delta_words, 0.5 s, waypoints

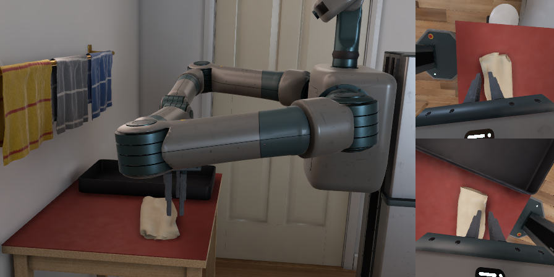R -90 482 1325, 0 100 0, 99 0 13, 21. L -72 481 1186, 0 100 0, -99 0 -13, 22. Base. Camera 539, 1 23 97, 100 -3 0

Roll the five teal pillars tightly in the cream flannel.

R down 8 away 8 tipnear 2 tipright 1 open 8 L right 2 down 6 away 16 ccw 1 open 2 B500500500
